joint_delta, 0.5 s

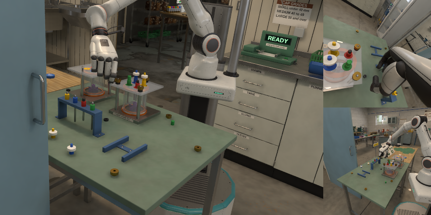R joints 55 28 95 20 76 -134, 481 -372 171, 0 -2 -100, 81 59 -1, 16, tips 24 40 155, 24 93 156, 8 61 105, -14 57 94, -30 55 85. Torso joints 540. Base. Camera 1745 91 611, -92 -16 -37, -21 97 11

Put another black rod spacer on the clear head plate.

R461624397438577363499t500501500i500499500m500500500r500501499l500501499 B500500500
